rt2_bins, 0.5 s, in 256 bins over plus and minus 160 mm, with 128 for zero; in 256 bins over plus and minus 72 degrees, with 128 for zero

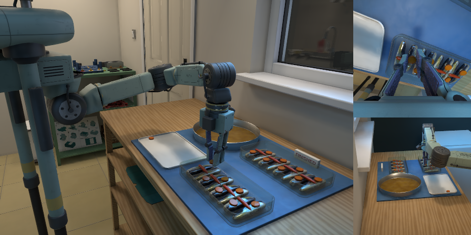R 486 -432 73, 0 0 -100, 10 -100 0, 20. Base. Camera -75 -880 451, 63 70 -34, 74 -67 0

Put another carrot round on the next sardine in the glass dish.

0 128 128 110 128 128 128 204 128 128 128
